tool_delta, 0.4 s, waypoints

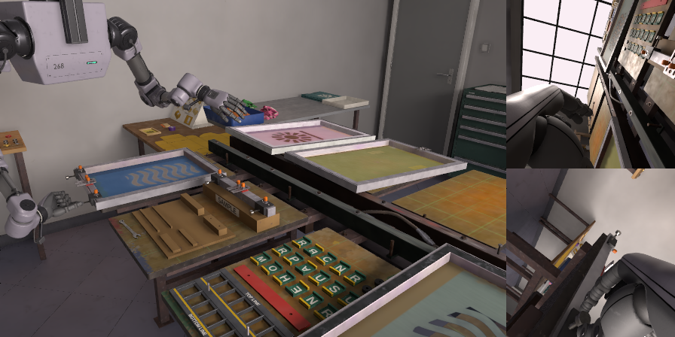R -648 650 1314, 84 0 54, -54 4 84, 3, tips 13 33 125, 21 57 125, 5 45 62, -12 43 56, -28 40 51. L -81 386 1520, 65 74 18, -52 26 82, 96, tips 15 12 123, 26 -105 124, 5 -106 125, -16 -106 122, -40 -102 103. Base. Camera 668, 0 36 93, 100 0 0

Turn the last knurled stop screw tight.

R500500500500500526497t509530487i498475487m500500501r500500500l500500500 L500500500
